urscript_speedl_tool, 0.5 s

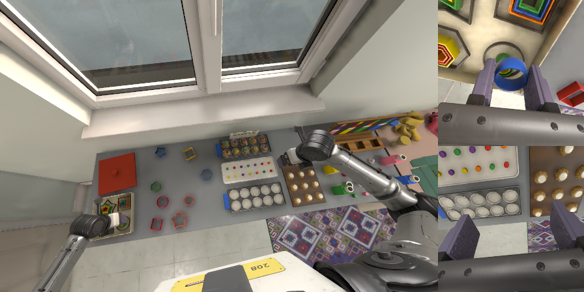R 301 603 169, 0 100 0, 98 0 20, 94. L -466 779 -70, 0 100 0, 95 0 31, 39. Head -12 69. Camera 839, 0 93 36, 100 0 0

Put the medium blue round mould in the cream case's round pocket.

speedl(in_tool([0.000, 0.000, 0.000, 0.00, 0.00, 0.00]), a=5) # right
rq_move(0) # right
speedl(in_tool([-0.020, -0.015, 0.007, 0.00, 0.00, 0.00]), a=5) # left
rq_move(156) # left
set_head([0.00, 0.00])
